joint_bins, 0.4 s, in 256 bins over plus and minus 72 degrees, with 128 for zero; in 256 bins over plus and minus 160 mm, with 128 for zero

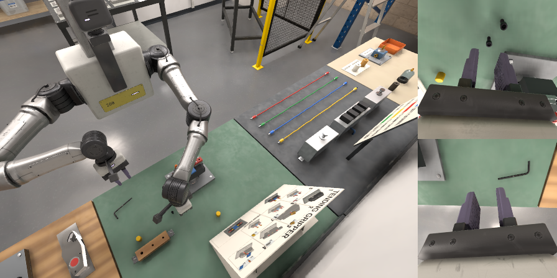R joints 96 49 -93 131 -104 83 74, 440 -169 180, 32 5 -95, 16 -99 0, 28. L joints 80 1 -86 54 -101 87 -38, 627 -35 61, 0 0 -100, -100 1 0, 28. Torso joints 343. Base. Camera 893 -89 868, -47 34 -81, 59 81 0

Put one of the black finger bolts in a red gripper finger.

128 128 128 128 128 128 128 77 126 127 127 127 127 126 127 76 128 128 128 128
